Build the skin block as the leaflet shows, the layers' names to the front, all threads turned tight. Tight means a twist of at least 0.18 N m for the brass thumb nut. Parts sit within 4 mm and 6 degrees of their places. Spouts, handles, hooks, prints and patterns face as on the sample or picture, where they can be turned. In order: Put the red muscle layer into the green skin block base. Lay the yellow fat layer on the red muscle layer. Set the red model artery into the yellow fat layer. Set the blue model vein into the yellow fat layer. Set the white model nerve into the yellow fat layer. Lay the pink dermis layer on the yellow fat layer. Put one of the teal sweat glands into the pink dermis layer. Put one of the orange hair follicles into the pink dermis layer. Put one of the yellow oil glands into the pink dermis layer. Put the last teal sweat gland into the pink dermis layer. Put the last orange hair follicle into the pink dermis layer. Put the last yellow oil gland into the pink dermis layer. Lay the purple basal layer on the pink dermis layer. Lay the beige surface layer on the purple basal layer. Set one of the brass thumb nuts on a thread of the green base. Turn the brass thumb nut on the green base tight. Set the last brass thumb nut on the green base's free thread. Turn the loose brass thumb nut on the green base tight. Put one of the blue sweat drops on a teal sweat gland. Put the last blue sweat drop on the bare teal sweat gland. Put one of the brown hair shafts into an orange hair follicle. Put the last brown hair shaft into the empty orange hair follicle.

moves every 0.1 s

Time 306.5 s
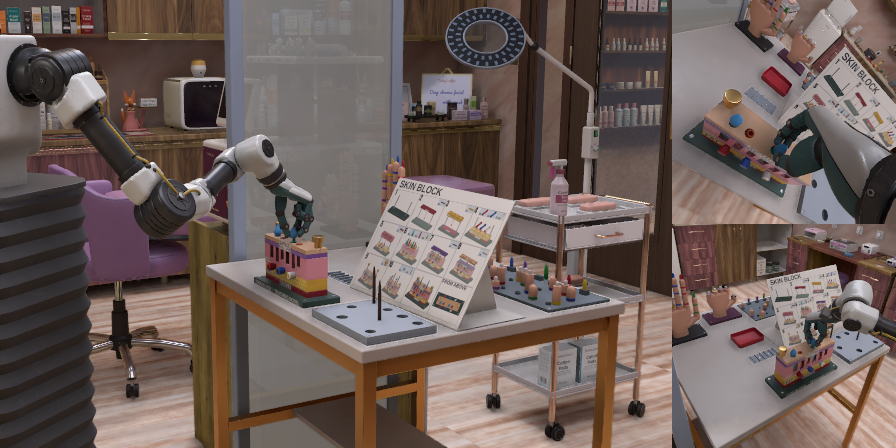C511 R474610787500600500584500554010t515533624i524556625m506559625r490543556l478541551e412581707

hold
hold
hold
R499500500
R499502499t500509498i499496499m500495498
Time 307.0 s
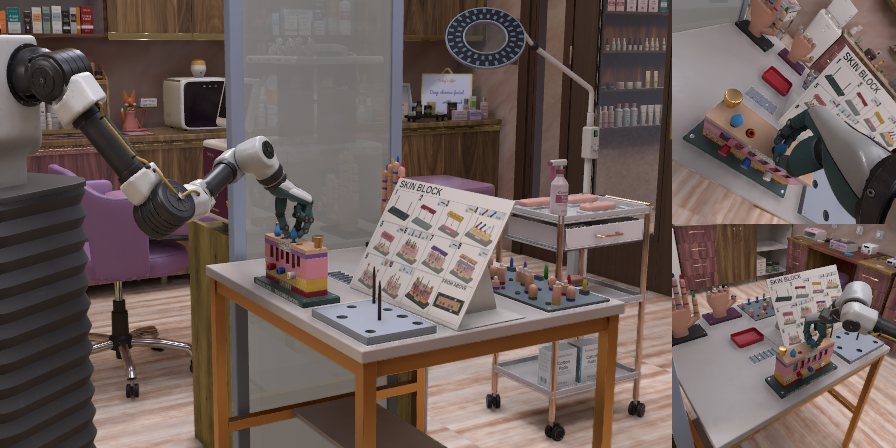C511 R474610787500600500584499554010t515533624i524556625m506559625r490543556l478541551e411582707

R499503499t500503499i500499499m500498499
R499501500t500499500i500501500m500501500
Rt500497500i500503500m500503500
Rt500495500i500505500m500505500
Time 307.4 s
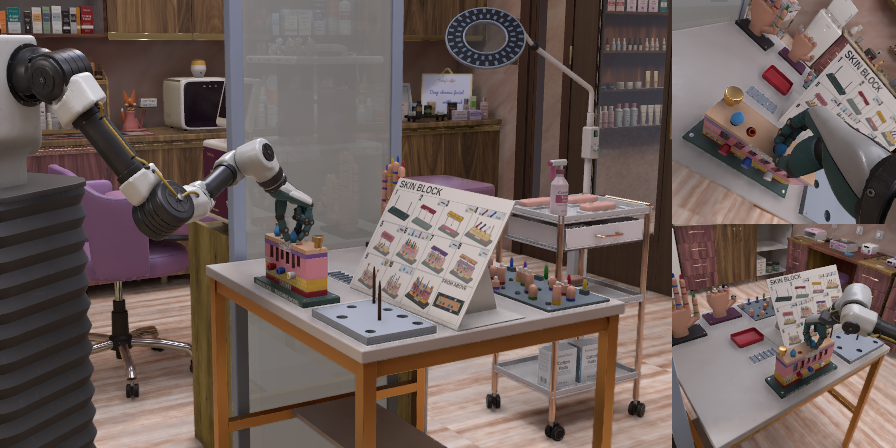C511 R474612787500600500584500554013t515531624i524557625m506560625r490543556l478541551e411582707

Rt500493500i500511500m500508500r500498504l500500503
Rt500496500i500509500m500506500r500499503l500499503
Rt500499500m500503500r500498507l501498506
R499499500i499501500r500499504
